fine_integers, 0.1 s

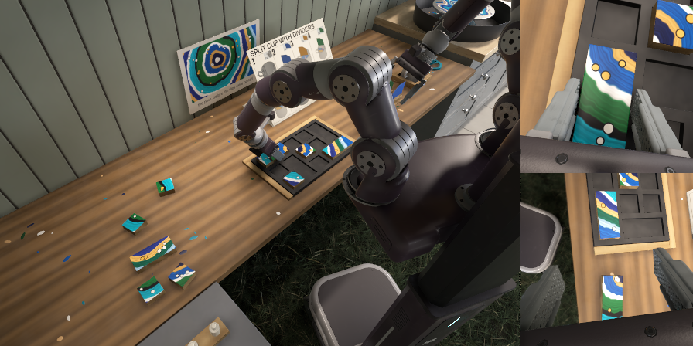R 410 -104 237, 3 55 -84, 85 43 31, 94. L 457 279 36, 24 -51 -83, -91 -40 -1, 55. Base. Camera -324 579 844, 64 -20 -74, -31 -95 -1
40953,-10426,23664,-13583,-24340,-7479,9400,45744,27858,3590,22878,-14968,7174,5495,0,0,0

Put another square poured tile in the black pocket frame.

40943,-10412,23679,-13586,-24350,-7473,9400,45779,27828,3839,22899,-14994,7148,6495,5,-8,1
